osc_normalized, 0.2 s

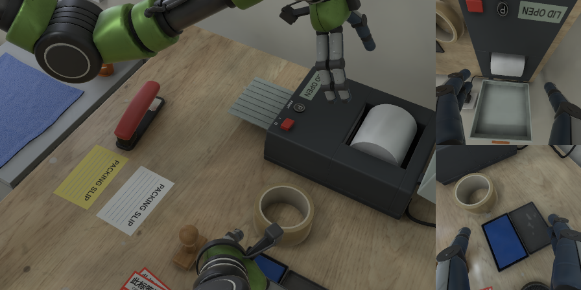R 579 -231 66, 56 26 -79, 40 -92 -2, 126, tips 0 -75 146, 12 74 147, -12 74 147. L 791 15 199, 36 -35 -87, 70 71 0, 124, tips 0 71 145, 12 -70 146, -12 -70 147. Camera 432 -534 748, 15 62 -77, 97 -24 0

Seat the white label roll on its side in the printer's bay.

[0.000, 0.000, 0.000, 0.000, 0.000, 0.000, -1.00, 0.000, 0.000, 0.000, 0.000, 0.000, 0.000, 0.000, 0.000, 0.000, -0.002, 0.005, 0.002, 0.000, 0.000, 0.000, -0.97, 0.000, 0.000, 0.000, 0.000, 0.000, 0.000, 0.000, 0.000, 0.000]
